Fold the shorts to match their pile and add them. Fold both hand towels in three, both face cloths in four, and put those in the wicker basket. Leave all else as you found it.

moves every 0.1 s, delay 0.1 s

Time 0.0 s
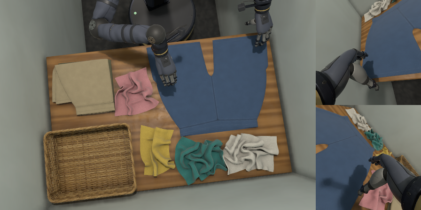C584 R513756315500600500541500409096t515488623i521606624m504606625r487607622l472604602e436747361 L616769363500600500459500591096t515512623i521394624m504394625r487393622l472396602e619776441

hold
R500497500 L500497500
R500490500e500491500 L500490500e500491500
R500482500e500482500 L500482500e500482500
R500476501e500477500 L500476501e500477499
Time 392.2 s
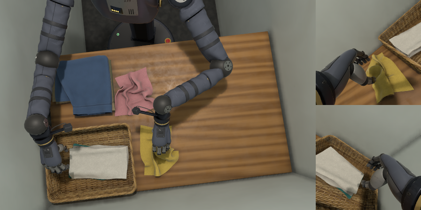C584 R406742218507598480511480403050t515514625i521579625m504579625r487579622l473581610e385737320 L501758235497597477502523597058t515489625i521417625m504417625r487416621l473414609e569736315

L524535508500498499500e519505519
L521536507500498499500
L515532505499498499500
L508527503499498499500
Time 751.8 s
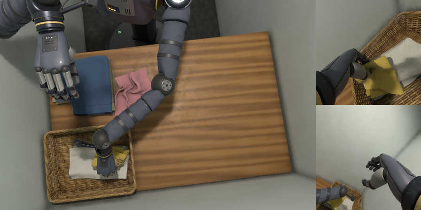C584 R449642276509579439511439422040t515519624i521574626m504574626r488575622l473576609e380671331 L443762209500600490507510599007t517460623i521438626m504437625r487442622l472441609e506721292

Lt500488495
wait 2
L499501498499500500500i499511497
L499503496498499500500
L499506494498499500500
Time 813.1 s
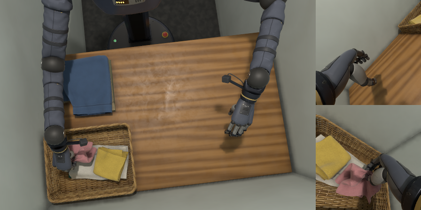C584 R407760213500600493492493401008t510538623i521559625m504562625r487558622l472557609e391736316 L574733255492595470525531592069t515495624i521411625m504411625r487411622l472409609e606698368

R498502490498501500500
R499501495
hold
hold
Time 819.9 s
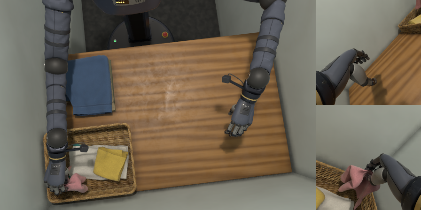C584 R408739193495584445493445417007t511539622i521560626m504563626r487557622l472557609e393735314 L574733255492595470525531592069t515495624i521411625m504411625r487411622l472409609e606698368

R525479522503496499500
R532486522503495500500
R537491521503494500500
R540495521503494500500
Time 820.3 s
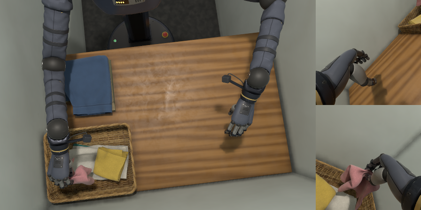C584 R418729202499586449498449414007t512539622i521560626m504563626r487556622l472557609e392736315 L574733255492595470525531592069t515495624i521411625m504411625r487411622l472409609e606698368

R541496520503495500500
R541497520503495500500
R542497520503495500500
R541498520502496500500
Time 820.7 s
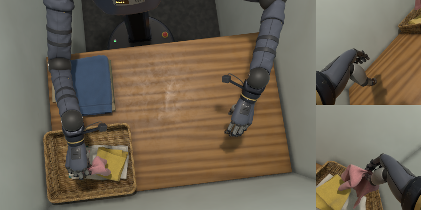C584 R436728211503588453505452412007t512539622i521560626m504563626r487556622l472557609e398738315 L574733255492595470525531592069t515495624i521411625m504411625r487411622l472409609e606698368

R541498520502496500500t504513496
R540499521502496500500e516502499
R540499522502495500500
R539501522502495500500e511500498
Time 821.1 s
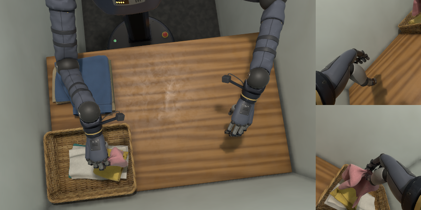C584 R454727220505589456511455411007t513539623i521560626m504562626r487556622l472557609e405740315 L574733255492595470525531592069t515495624i521411625m504411625r487411622l472409609e606698368

R539504523501496500500l500499500e507498497
R539505524501497500500e504496496
R538507525501497500500e504495496
R537509525501496500500e503494495
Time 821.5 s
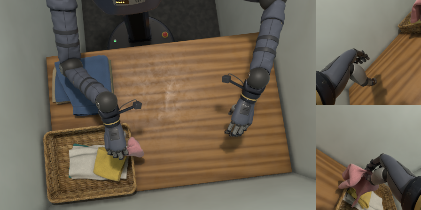C584 R471728230508590458516457411007t513539623i521560626m504562626r487556622l472557609e409739314 L574733255492595470525531592069t515495624i521411625m504411625r487411622l472409609e606698368

R536511525501496500500e508498498
R536513524501496500500e515504502
R536515524502495500500
R531519520501495500500
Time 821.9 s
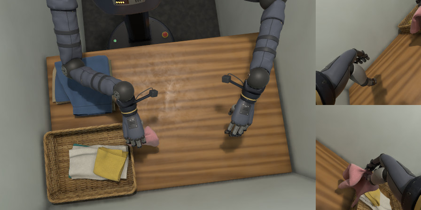C584 R487733241510591459521458412007t513539623i521560626m504562626r487556622l472556609e413739313 L574733255492595470525531592069t515495624i521411625m504411625r487411622l472409609e606698368

R526522516499496500500
R521526513499498499500
R517528511498498499500
R514531508498498499500
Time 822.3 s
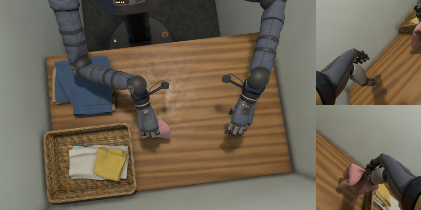C584 R499742248512591460526458413007t514539623i521560626m504562626r487555622l472556609e419744317 L574733255492595470525531592069t515495624i521411625m504411625r487411622l472409609e606698368

R512531507498499499500e501511511
R508530504497499499500
R504528500497499499500
R503525493497499499500
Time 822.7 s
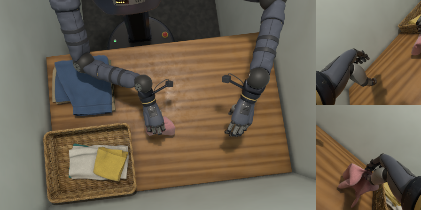C584 R504756251514589457527455415007t514539623i521561626m504562626r487555622l472556609e419749322 L574733255492595470525531592069t515495624i521411625m504411625r487411622l472409609e606698368

R504521487496500498500
R505516484496500498500
R506512482496500499500
R506508479497500499500
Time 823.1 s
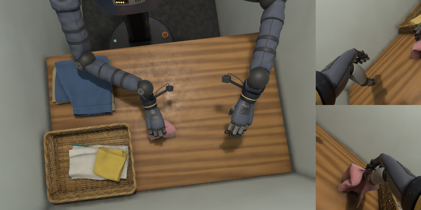C584 R506765246516587453527450417007t514540623i521561626m504562626r487555622l472556609e420751325 L574733255492595470525531592069t515495624i521411625m504411625r487411622l472409609e606698368

R507506479498500499500
R507503479498500499500e511490491
R506502479498500499500
R505500483498500499500
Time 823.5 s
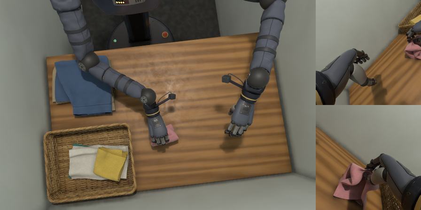C584 R509768237516585450526447419007t514540623i521561626m504562626r487555622l472556609e425748322 L574733255492595470525531592069t515495624i521411625m504411625r487411622l472409609e606698368

R504500488i499489496
hold
R500499498
hold
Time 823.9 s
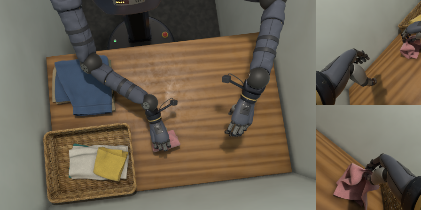C584 R511768231517584449526446420007t514540623i521561626m504562626r487555622l472556609e428745320 L574733255492595470525531592069t515495624i521411625m504411625r487411622l472409609e606698368

hold
hold
R500498500499500500500
R500495500498500500500
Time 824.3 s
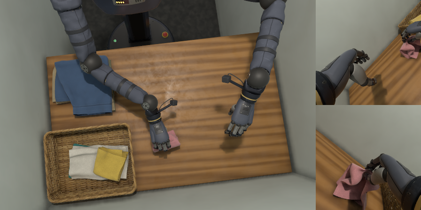C584 R511768231517584449526446420007t514540623i521561626m504562626r487555622l472556609e428745320 L574733255492595470525531592069t515495624i521411625m504411625r487411622l472409609e606698368

R500492499497500499500
R500489499496500498500
R501488499496500499500
R501489498496500499500
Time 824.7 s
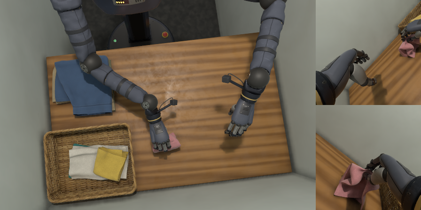C584 R511765231518582445525442422007t514540623i521561626m504562626r487555622l472556609e428745320 L574733255492595470525531592069t515495624i521411625m504411625r487411622l472409609e606698368

R501491498497500499500
R500494499498500499500
R500496500
hold
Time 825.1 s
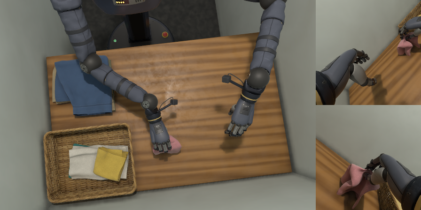C584 R511761230519579442524439425007t514540623i521561626m504562626r487555622l472556609e428745320 L574733255492595470525531592069t515495624i521411625m504411625r487411622l472409609e606698368

hold
hold
hold
hold
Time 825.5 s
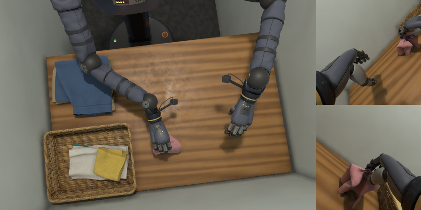C584 R511761230519579442524439425007t514540623i521561626m504562626r487555622l472556609e428745320 L574733255492595470525531592069t515495624i521411625m504411625r487411622l472409609e606698368

hold
hold
hold
hold
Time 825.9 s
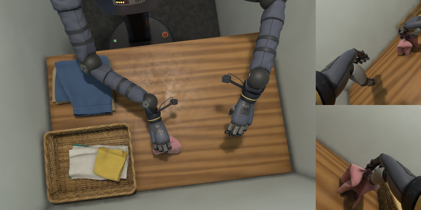C584 R511761230519579442524439425007t514540623i521561626m504562626r487555622l472556609e428745320 L574733255492595470525531592069t515495624i521411625m504411625r487411622l472409609e606698368

hold
R499503501
R499506501
R499511501501500500500
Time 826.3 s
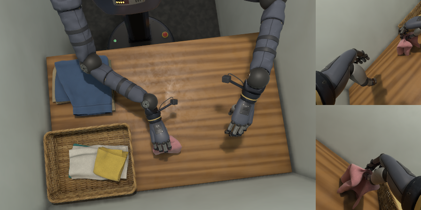C584 R511761230519579442524439425007t514540623i521561626m504562626r487555622l472556609e428745320 L574733255492595470525531592069t515495624i521411625m504411625r487411622l472409609e606698368

R500513501501500501500
R500515500501500501500
R500515500502500501500
R500515500505500501500e502497497
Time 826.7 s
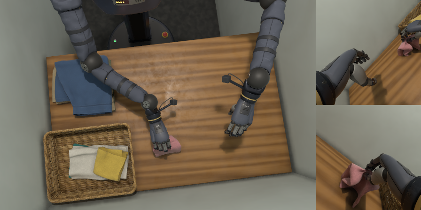C584 R511767230518580443525440424007t514540623i521561626m504562626r487555622l472556609e429746321 L574733255492595470525531592069t515495624i521411625m504411625r487411622l472409609e606698368

R500514500508500502500e502494494
R500514499509500503500e502490490
R500514499510500503500e502486487
R500512498511500504500e504485488
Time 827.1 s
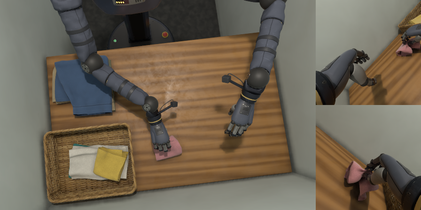C584 R511773230516586451526449418007t514540623i521561626m504562626r487555622l472556609e430744319 L574733255492595470525531592069t515495624i521411625m504411625r487411622l472409609e606698368

R500511498511500504500t503513495e506485488
R501510498511500503500e507483486
R501508497511500503500e508480486
R501506496509500503500e508482489
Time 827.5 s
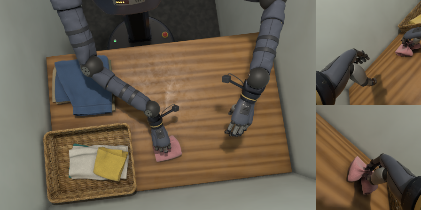C584 R511779230511593466529464411007t514539623i521560626m504562625r487555621l472556609e432737314 L574733255492595470525531592069t515495624i521411625m504411625r487411622l472409609e606698368

R500504497506500502500e506487492
R500502499503500501500
hold
hold
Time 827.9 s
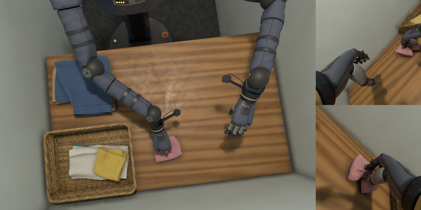C584 R511781229508596475530473408007t514538623i521560625m504561625r487555621l472556609e434732310 L574733255492595470525531592069t515495624i521411625m504411625r487411622l472409609e606698368

hold
R499495500499501500500
R499489499498502499500e494496496
R499483498496502499500e492493494
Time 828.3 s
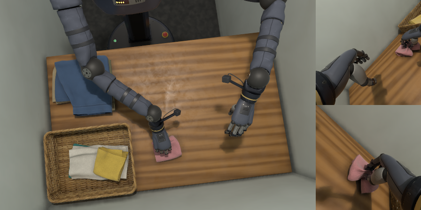C584 R511780229508596474529473408007t514538623i521560625m504561625r487555621l472556609e434732310 L574733255492595470525531592069t515495624i521411625m504411625r487411622l472409609e606698368

R499478498494503498500e492494495
R499476497493503498500
R500477495492503498500
R500477492491503498500
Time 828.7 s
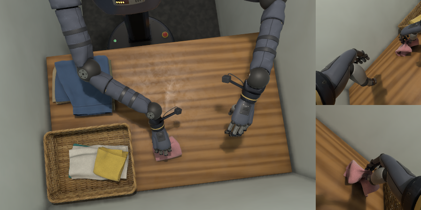C584 R511770228510593465524464410007t514539623i521560625m504561625r487555621l472556609e431729308 L574733255492595470525531592069t515495624i521411625m504411625r487411622l472409609e606698368

R501477490491502498500
R502478486491501498500
R504479484491500497500
R505482482490500497500e506489495
